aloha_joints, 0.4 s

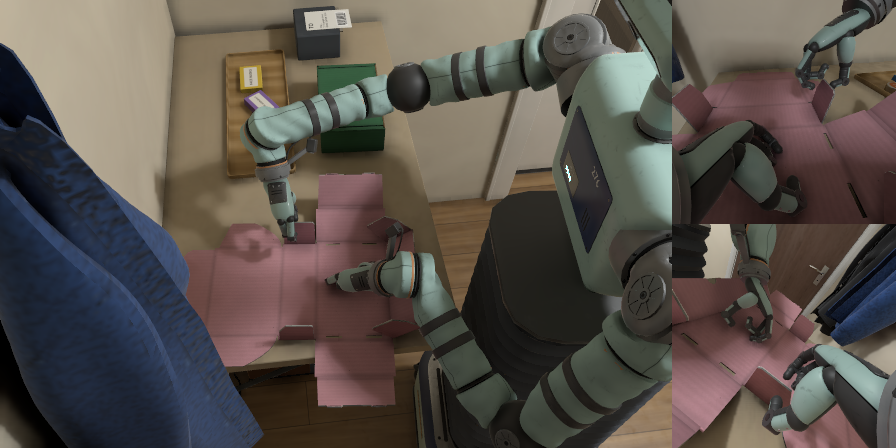R joints 61 27 -39 51 122 -102 -31, 537 -110 909, -20 0 -98, 0 100 0, 15, tips 14 20 91, 15 58 92, 6 37 63. L joints 28 19 -48 107 33 -80 119, 429 -38 867, 2 -66 -75, -94 -26 21, 22, tips 13 -16 91, 14 -63 91, 6 -36 62. Torso joints 298. Base. Camera 457 596 1881, 0 -59 -80, -100 1 -1
[0.496, 0.331, -0.840, 1.868, 0.575, -1.394, 2.076, 0.27, 0.013, -0.016, 0.091, 0.014, -0.063, 0.091, 0.006, -0.036, 0.062, 1.070, 0.465, -0.678, 0.891, 2.134, -1.775, -0.547, 0.19, 0.014, 0.020, 0.091, 0.015, 0.058, 0.092, 0.006, 0.037, 0.063, 0.298, 0.000, 0.000, 0.000]

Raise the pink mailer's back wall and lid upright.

[0.494, 0.332, -0.842, 1.848, 0.590, -1.381, 2.072, 0.32, 0.014, -0.016, 0.091, 0.009, -0.070, 0.095, 0.006, -0.036, 0.062, 1.074, 0.462, -0.678, 0.882, 2.135, -1.777, -0.549, 0.10, 0.014, 0.024, 0.091, 0.015, 0.050, 0.092, 0.006, 0.037, 0.062, 0.297, 0.000, 0.000, 0.000]
